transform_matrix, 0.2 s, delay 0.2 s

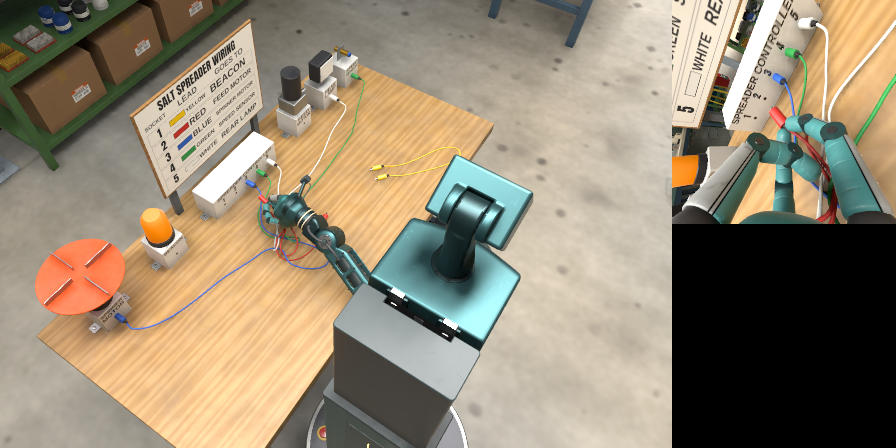R 219 583 67, 13 85 -50, -2 -51 -86, 17, tips 0 29 105, 10 5 151, -9 5 151. Base. Camera -439 -97 1320, 47 32 -83, 57 -82 0
matrix: 0.992 -0.018 0.128 0.219 -0.119 -0.505 0.855 0.583 0.049 -0.863 -0.503 0.067; gripper: 0.017; thumb: 0.000 0.029 0.105; index: 0.010 0.005 0.151; middle: -0.009 0.005 0.151
base: 0.000 0.000 0.000

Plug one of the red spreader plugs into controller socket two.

matrix: 1.000 0.009 -0.002 0.212 0.008 -0.689 0.725 0.627 0.005 -0.725 -0.689 0.047; gripper: 0.002; thumb: 0.000 0.028 0.105; index: 0.000 0.001 0.146; middle: 0.001 0.000 0.145
base: 0.000 0.000 -0.001
